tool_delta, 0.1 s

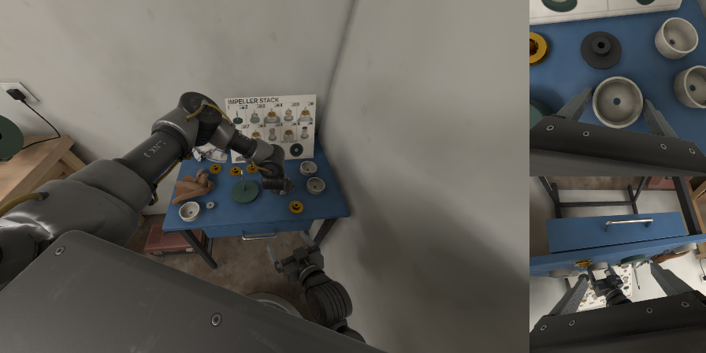R 73 585 210, -34 47 82, -92 0 -38, 110. L 71 637 481, 19 84 51, 94 0 -35, 88. Base. Head 18 50. Camera 1455, 0 77 64, 100 0 0

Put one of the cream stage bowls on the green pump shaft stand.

R500500500 L501500499500500500494 B500500500
